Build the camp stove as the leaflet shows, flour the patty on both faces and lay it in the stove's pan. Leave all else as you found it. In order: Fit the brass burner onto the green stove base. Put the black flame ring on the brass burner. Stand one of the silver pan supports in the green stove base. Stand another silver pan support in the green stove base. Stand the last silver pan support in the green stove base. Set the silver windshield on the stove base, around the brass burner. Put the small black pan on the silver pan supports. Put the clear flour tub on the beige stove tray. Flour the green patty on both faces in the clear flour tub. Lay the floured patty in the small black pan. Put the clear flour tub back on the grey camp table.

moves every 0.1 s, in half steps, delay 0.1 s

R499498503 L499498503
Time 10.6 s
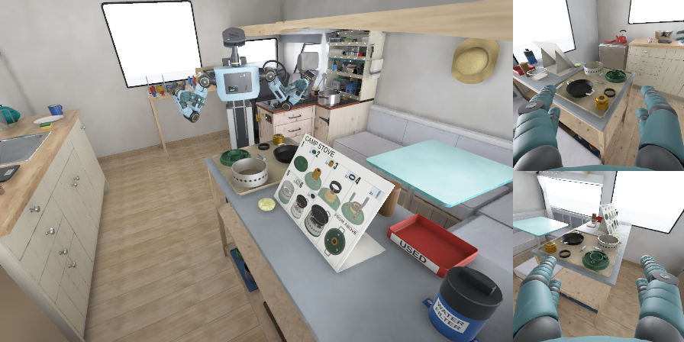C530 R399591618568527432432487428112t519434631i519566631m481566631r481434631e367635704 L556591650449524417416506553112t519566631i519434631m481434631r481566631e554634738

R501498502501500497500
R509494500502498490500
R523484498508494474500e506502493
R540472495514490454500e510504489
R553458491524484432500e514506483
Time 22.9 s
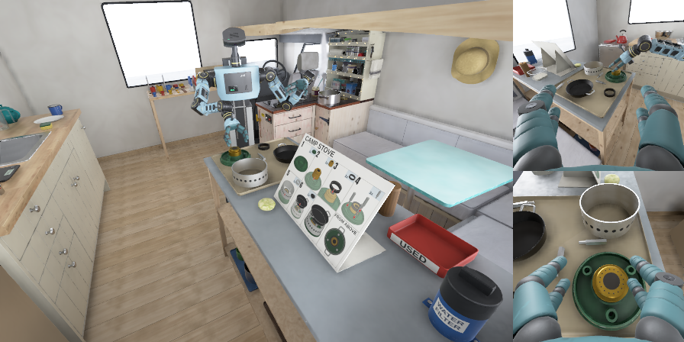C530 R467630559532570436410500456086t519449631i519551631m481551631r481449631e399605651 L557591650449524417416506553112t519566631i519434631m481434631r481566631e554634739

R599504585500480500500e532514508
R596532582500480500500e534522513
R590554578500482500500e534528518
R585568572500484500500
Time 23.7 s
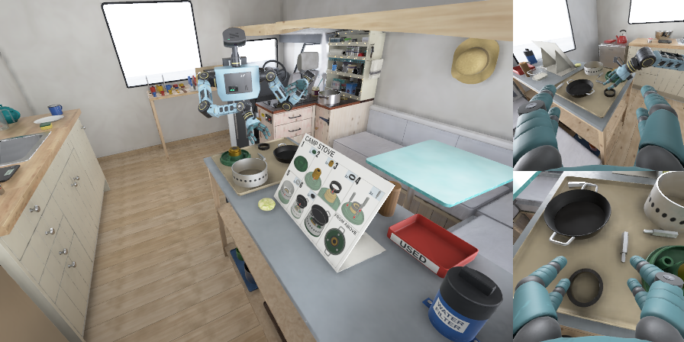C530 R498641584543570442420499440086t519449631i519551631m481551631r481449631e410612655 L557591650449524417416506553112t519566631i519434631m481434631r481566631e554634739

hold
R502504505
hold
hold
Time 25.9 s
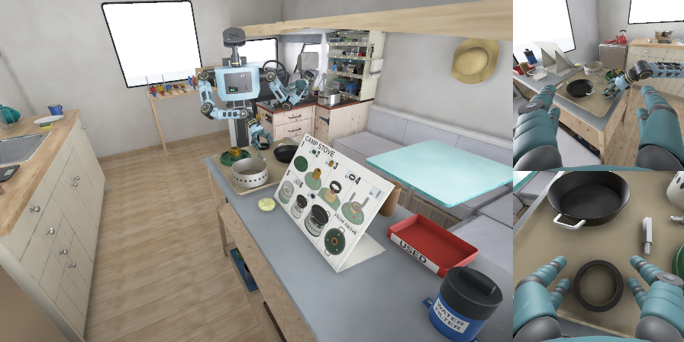C530 R502651587545569444422500437086t519449631i519551631m481551631r481449631e412616658 L557591650449524417416506553112t519566631i519434631m481434631r481566631e554634739

hold
hold
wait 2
Rr500501500
Rm500486500r500499500
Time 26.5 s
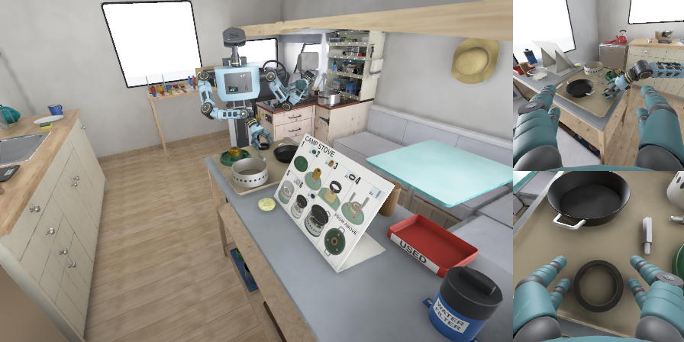C530 R502651587545569444422500437086t519449631i519551631m481551631r481449631e412616658 L557591650449524417416506553112t519566631i519434631m481434631r481566631e554634739

Rm500481501r500510500
Rm500481500r500519501
Rm500481499r500519501
R499500503m500482498r500519499
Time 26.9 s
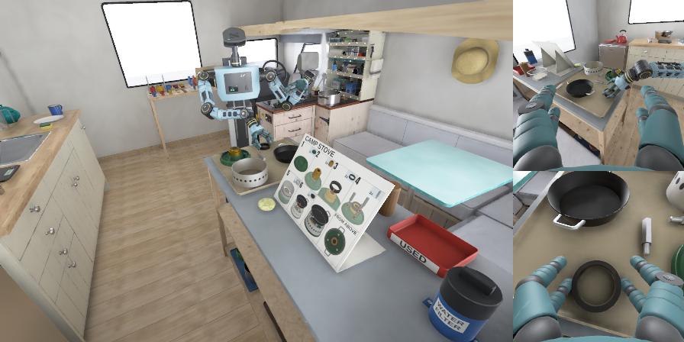C530 R502651586545569444422500437086t519449631i519551631m481539632r481455632e412616658 L557591650449524417416506553112t519566631i519434631m481434631r481566631e554634739

Rr500519499
Rm500482498
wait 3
R496478500
R492454497502502499500
R477426484502504499500
R460412470500508500500
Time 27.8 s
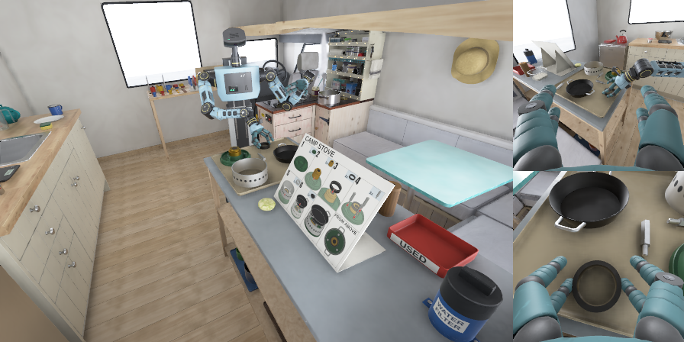C530 R502649586545570444422500437086t519449631i519551631m481539632r481456632e412616658 L557591650449524417416506553112t519566631i519434631m481434631r481566631e554634739

R438414455500510500500
R424422442500514500500e467466475
R410444431500516500500e463468477
R403464425500518500500
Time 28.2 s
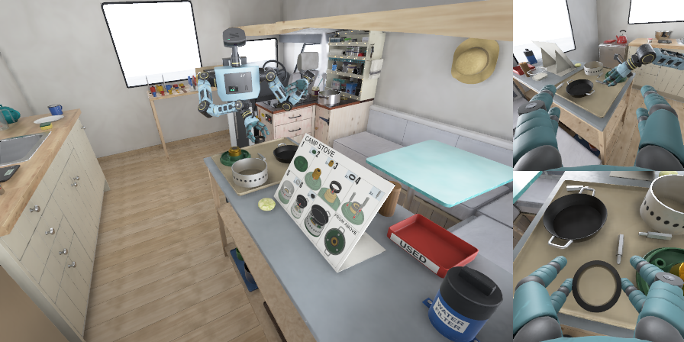C530 R493635580542570442419500442086t519449631i519551631m481539632r481456632e408611654 L557591650449524417416506553112t519566631i519434631m481434631r481566631e554634739

R399482421500518500500
R397492421500518500500
R398496423498520501500
R402498428498518501500
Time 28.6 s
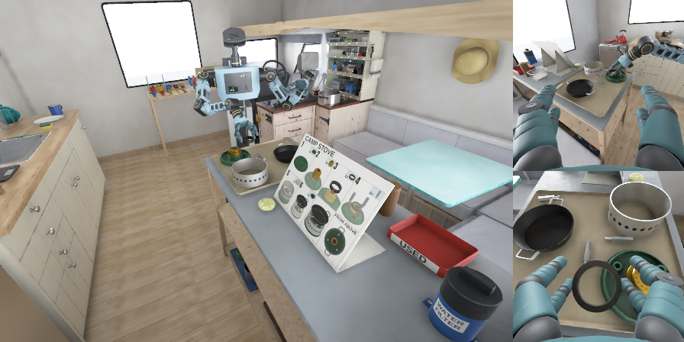C530 R477631566536570438413501450086t519449631i519551631m481539632r481456632e402607652 L557591650449524417416506553112t519566631i519434631m481434631r481566631e554634739

R418498440498516501500
R437498454498512501500
R462498473
R479498487
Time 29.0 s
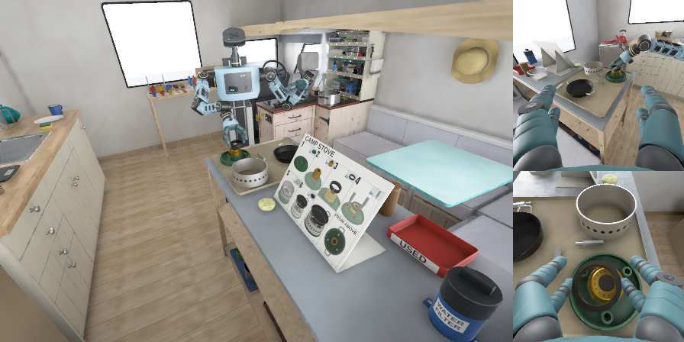C530 R463631555530570435409500458086t519449631i519551631m481539632r481456632e399605651 L557591650449524417416506553112t519566631i519434631m481434631r481566631e554634739

hold
hold
hold
hold
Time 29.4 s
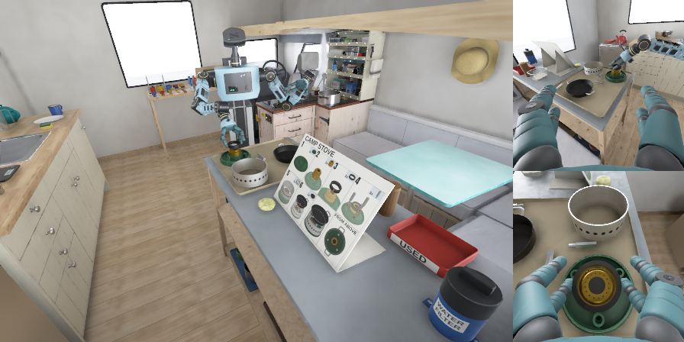C530 R460631554529570434409500460086t519449631i519551631m481539632r481456632e399605650 L557591650449524417416506553112t519566631i519434631m481434631r481566631e554634739

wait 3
R499512503502500499500
R501524502503500501500
R501534502e505502502
R499532503
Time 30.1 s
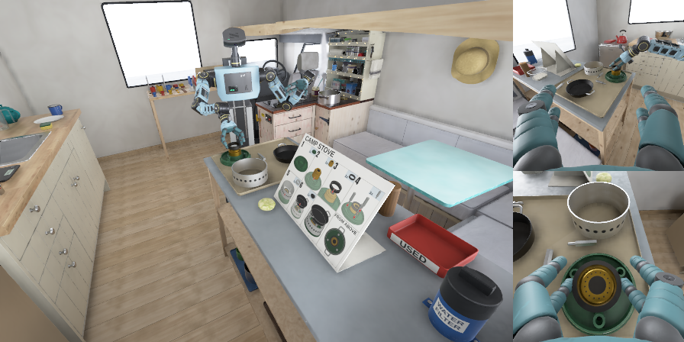C530 R461633554529570435409500460086t519449631i519551631m481539632r481456632e399605651 L557591650449524417416506553112t519566631i519434631m481434631r481566631e554634739

R497522503
R497510503
hold
hold
